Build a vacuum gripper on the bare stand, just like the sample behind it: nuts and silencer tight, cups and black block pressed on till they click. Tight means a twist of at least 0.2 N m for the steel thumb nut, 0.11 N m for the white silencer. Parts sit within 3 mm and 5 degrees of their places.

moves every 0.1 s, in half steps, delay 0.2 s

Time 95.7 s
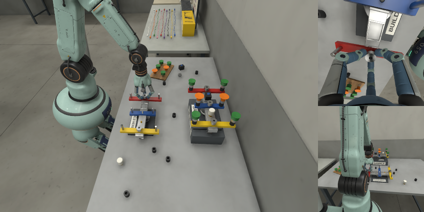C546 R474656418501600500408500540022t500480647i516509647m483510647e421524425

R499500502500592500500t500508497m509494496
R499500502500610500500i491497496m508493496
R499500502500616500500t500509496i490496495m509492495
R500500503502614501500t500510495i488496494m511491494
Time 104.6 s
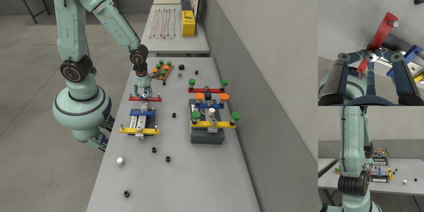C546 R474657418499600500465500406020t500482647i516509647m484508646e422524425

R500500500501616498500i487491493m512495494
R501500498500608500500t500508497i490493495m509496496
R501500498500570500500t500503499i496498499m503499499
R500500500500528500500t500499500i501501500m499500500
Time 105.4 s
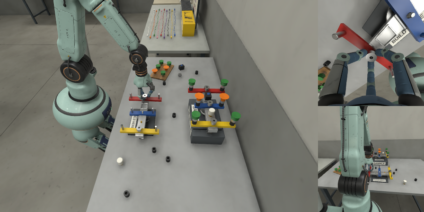C546 R474657418501600500401501489025t500480647i518511647m482510647e421524425

R498500499500492500500m499501500
R498500499500450500500i500500499
R500500500499406502500
R500500500499388502500
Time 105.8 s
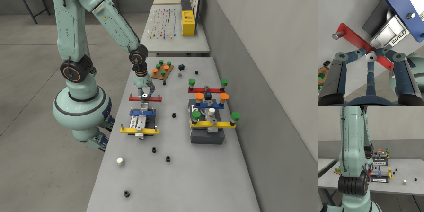C546 R474657418501600501402501482029t500477647i520512647m481511647e421524425

R500500500500386500500
R501500498500386500500
R501500498500384500500
R500500500500384500500
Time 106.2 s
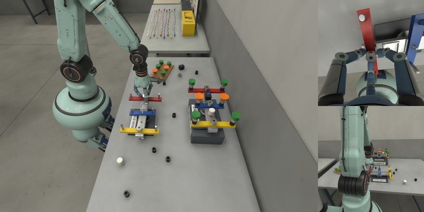C546 R474657418500600500448500415029t500477647i520512646m480511647e422524425

R500500500500384500500
R500500500500386500500
R500500500500384500500
R500500500500384500500
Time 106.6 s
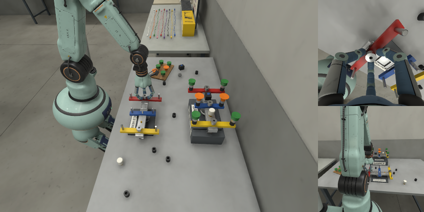C546 R474657418499600500522500403029t500477647i520512646m480511647e422525425

R500500500500384500500
R500500500498386499500
R500500500498384499500
R500500500499384502500
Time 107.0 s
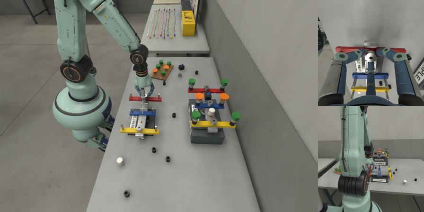C546 R474657418499600500594500466029t500477647i520512646m480511647e422524425

R500500500499386502500
R500500500500386500500
R500500500500386500500
R500500500500384500500
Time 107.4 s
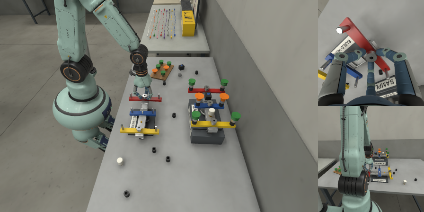C546 R474657418500600499586501550029t500477647i520512646m480511647e422524425

R500500500500384500500
R500500500498384499500
R500500500498386499500
R500500500500386500500
